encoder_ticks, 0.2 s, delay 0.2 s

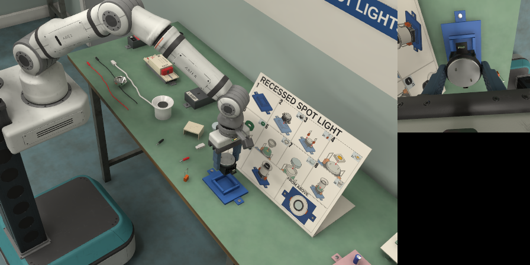R joints 65 51 72 0 58 30, 344 -601 107, -1 1 -100, -100 8 1, 58. Torso joints 506. Camera -342 -1278 1086, 48 56 -67, 78 -62 4
2783,2629,2862,2046,2708,2391,58,506

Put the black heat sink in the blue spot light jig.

2786,2666,2846,2045,2683,2388,53,506
